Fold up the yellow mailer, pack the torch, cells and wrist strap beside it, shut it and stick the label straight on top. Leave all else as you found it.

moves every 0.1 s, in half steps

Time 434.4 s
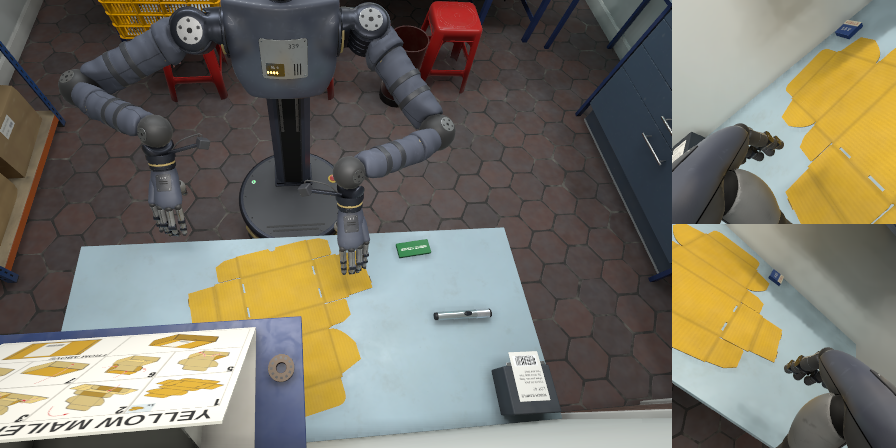C563 R416725371498600501512501401096t515488623i521606624m504606625r487607622l472604602e348691440 L521727348502600503487498599096t515512623i521394624m504394625r487393622l472396602e581694419

R537536403504492507500 L513546477509488495500
R535532409503492505500 L511542483507490496500
R534530411503492505500 L510540485506490494500
R533532410501492506500 L509542484506490494500
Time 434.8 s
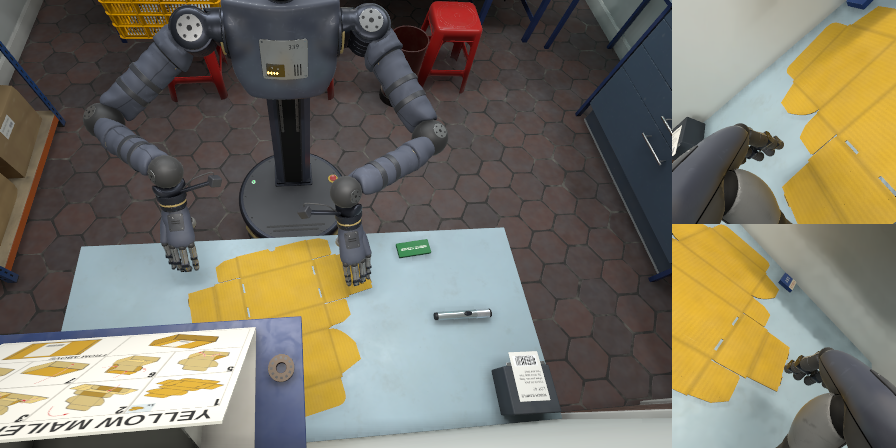C563 R425734348493600505519507402096t515488623i521606624m504606625r487607622l472604602e363702423 L524738344505599510478492597096t515512623i521394624m504394625r487393622l472396602e576697417

R534534407501492506500 L509542484506490494500
R534534407503494505500e568506441 L509540486504492495500
R533532408501494506500e571498442 L506536490503494496500
R533532410501492506500 L505534493504494498500
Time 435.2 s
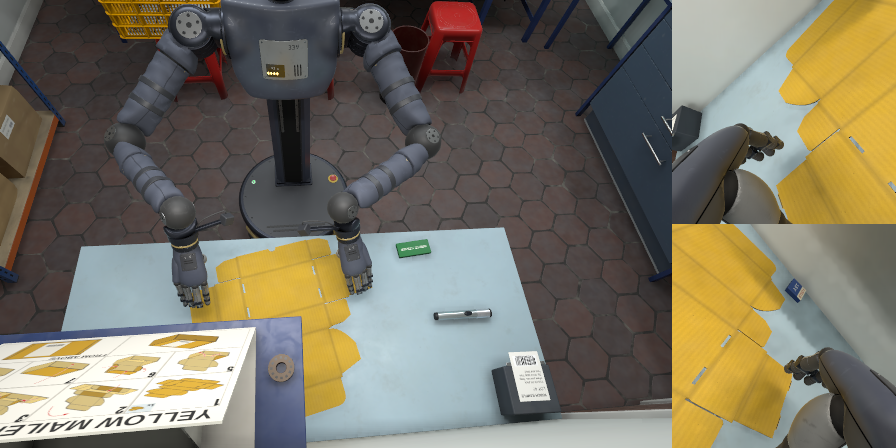C563 R431740330489599507523510403096t515488623i521606624m504606625r487607622l472604602e378704410 L525746341508599513472489595096t515512623i521394624m504394625r487393622l472396602e572700416

R531534413500492504500 L503532494504494498500
R525540428500494504500 L502530495
R517546448 L501528497
R507550471498498501500 L501528502
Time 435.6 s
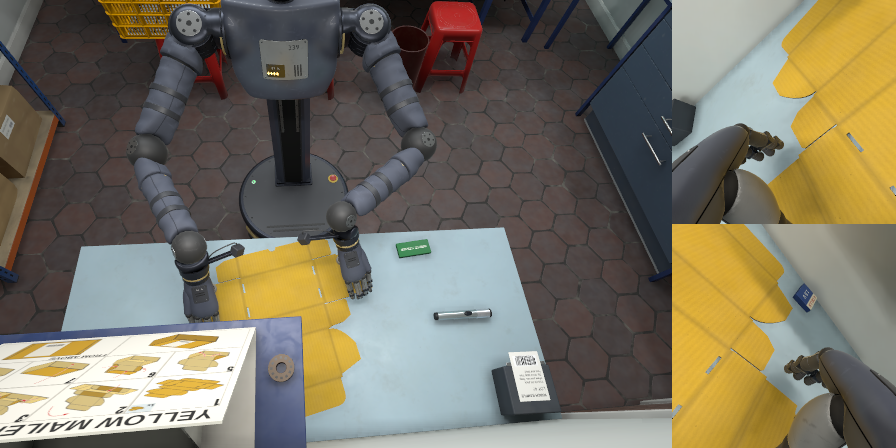C563 R437750314485598509527513405096t515488623i521606624m504606625r487607622l472604602e394703401 L526753340508598515470488594096t515512623i521394624m504394625r487393622l472396602e570702416

R502550490 L499524503e499506503
R497534499 L498514501
L500504500
hold
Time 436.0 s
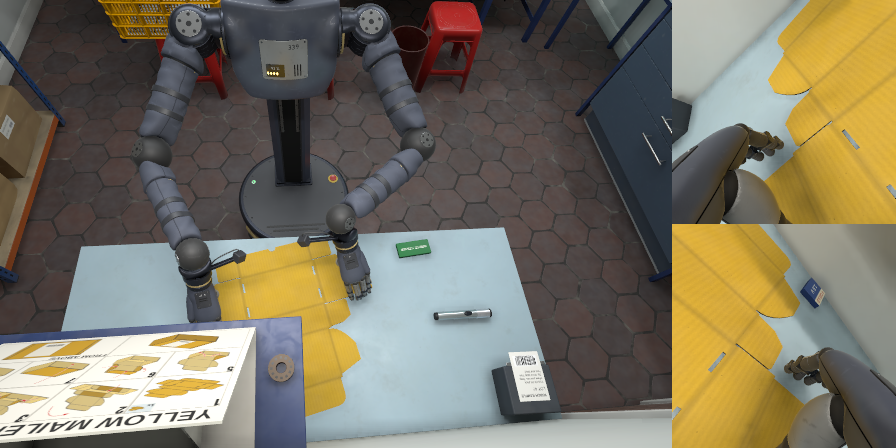C563 R437756313485599508528512405096t515488623i521606624m504606625r487607622l472604602e397705401 L526756340508599515470488595096t515512623i521394624m504394625r487393622l472396602e570703416

hold
hold
hold
R502510499 L502510499
R502520499 L502520499
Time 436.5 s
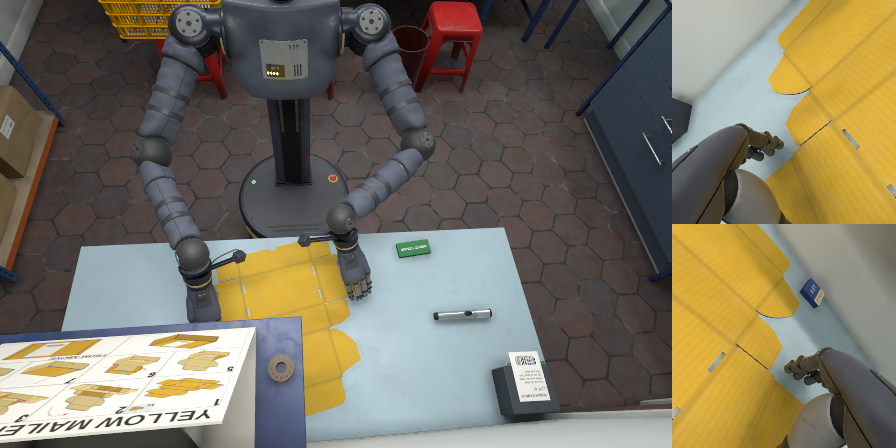C563 R437757313485599508528512405096t515488623i521606624m504606625r487607622l472604602e397706401 L526757340508599515470488595096t515512623i521394624m504394625r487393622l472396602e570704416

R504522500 L502522499
R504518503 L502518499
R505512513 L497510506
R507504526500502500500 L492504518
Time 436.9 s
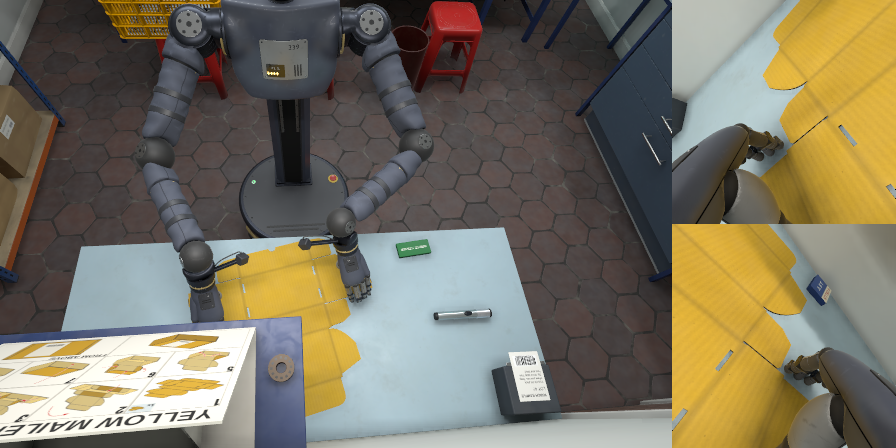C563 R438761314485599508528512405096t515488623i521606624m504607625r487607622l472604602e397708402 L526761340508599515470488595096t515512623i521394624m504393625r487393622l472396602e569705417

R507502544500504500500 L495502530500504500500
R507502560502506499500 L502502538500508500500
R506502571503508501500e457516530 L507502544502510499500
R506502579503510501500e458514532 L511502546503510501500e537498523
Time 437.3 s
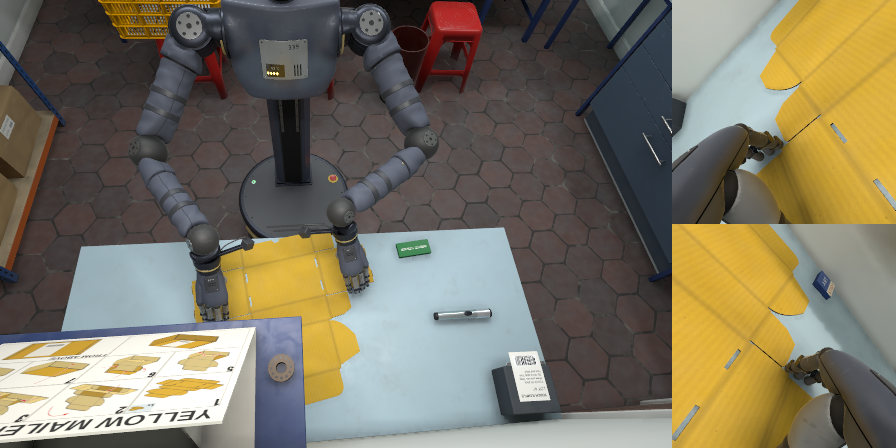C563 R440761324486599508524511404096t515488623i521606624m504607625r487607622l472604602e390711408 L526761347509599514473489596096t515512623i521394624m504393625r487393622l472396602e574707421

R505502581502512499500m500498500e462516534 L512502548501510502500m500502501e539496527
R505502581503512501500e466516534 L512502548501510502500
R505502581503510501500e471514531 L512502548503510501500
R507502580503510501500i500499501m501499501e473514530 L512502548502512499500
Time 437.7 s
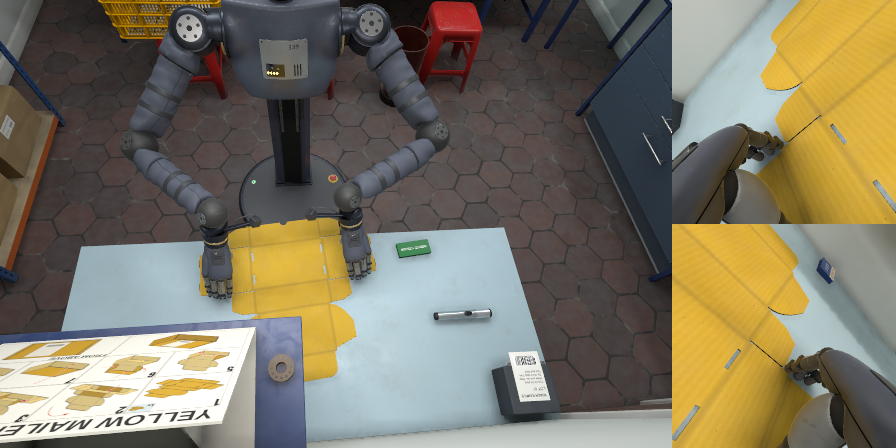C563 R441761344486599509515511402096t515488623i521607624m504606625r487607622l472604602e382715415 L528761358510599513482489598096t515512623i521394624m504393625r487393622l472396602e583706427

R505502577503510501500m501500501 L511502546502512499500m500503500
R505502572503510501500 L511502542503510501500
R503502557503508501500i501500500 L508502532503506501500
R502500538 L505500522503504501500
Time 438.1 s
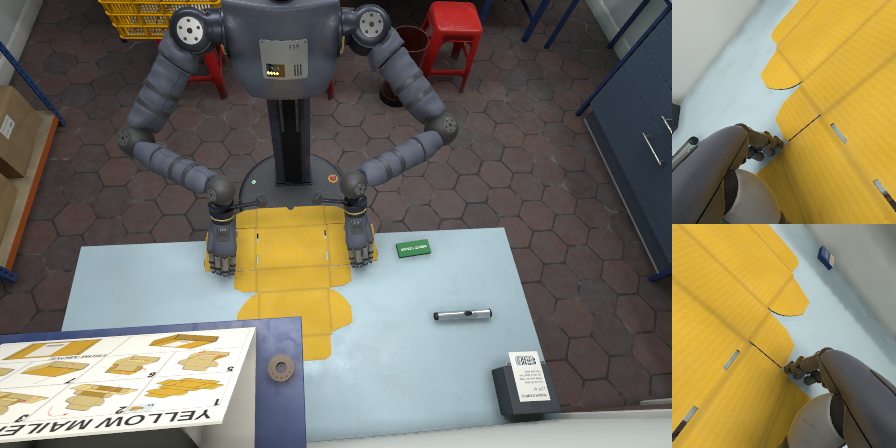C563 R442761359487599510508511401096t515488623i521605625m505607626r487607622l472604602e377718421 L531761367511599513489489599096t515512623i521394624m504394625r487393622l472396602e589705433

R493492513502502499500 L506492506
R487480493m499499500 L505480493
R491466487i500502499m499500499 L502464487500500500500m500499500
R497462490 L502460490
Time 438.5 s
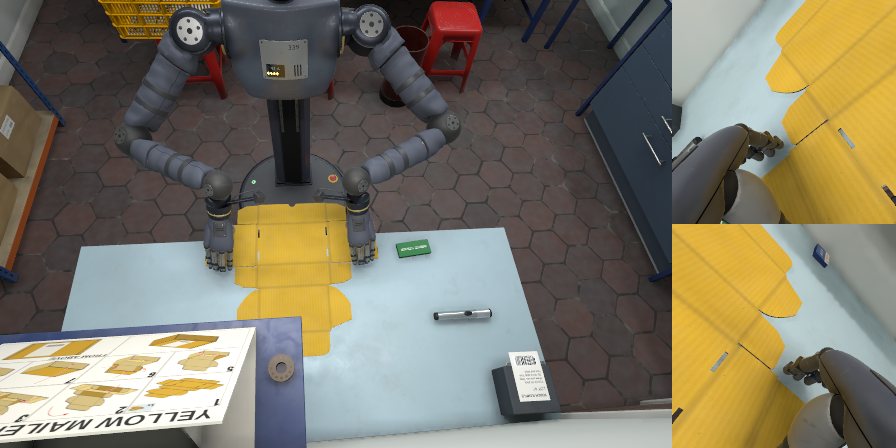C563 R440757360487599511507512401096t515488623i522603625m504606626r487607622l472604602e376716421 L532757367511599513490488599096t515512623i521394624m504395625r487393622l472396602e590704433

R502474495m500501500 L502474495
R502490499 Lm500499500
Ri500504499
hold
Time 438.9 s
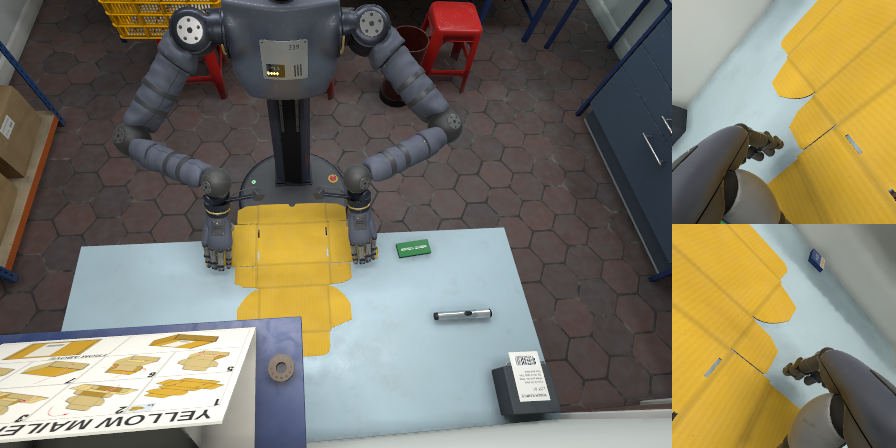C563 R440753359487599511507512401096t515488623i521602625m504607625r487607622l472604602e376715420 L532753366511599513490488599096t515512623i521394624m504394625r487393622l472396602e590702432

Rt514493497i500506498m500493500r500495500l500495503
Rt514484493i500494502m500485502r500486503l499489506
Rt512481490i501486504m499485501r498485503l496487506 L500498500
Rt510487492i503485504m498489502r496485502l497487505
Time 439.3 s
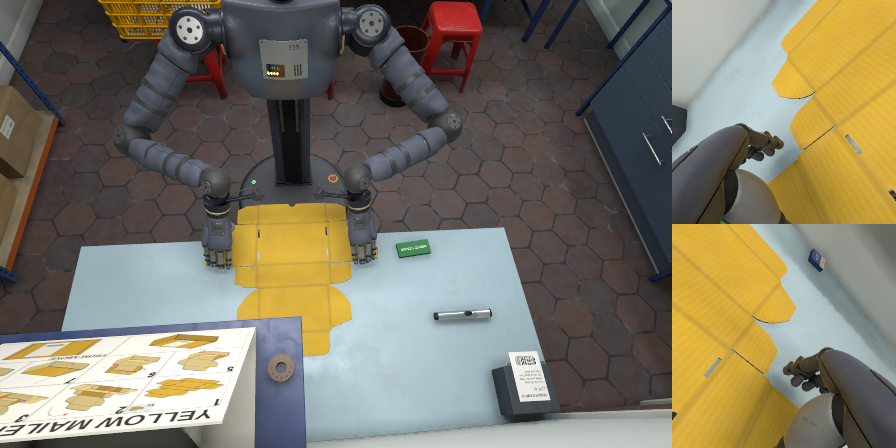C563 R440753359487599511507512401096t528477619i522603625m504596627r487597623l471596606e376715420 L532753366511599513490488599096t515512623i521394624m504394625r487393622l472396602e590702432

Rt512494494i503485503m500486499r497485501l498487504
Rt512498497i501485502m501486499r499485500l499487503
Rt511499497i500485501m501486498r501486499l499487502
Rt510499497i499485500m500486497r502486498l500487501
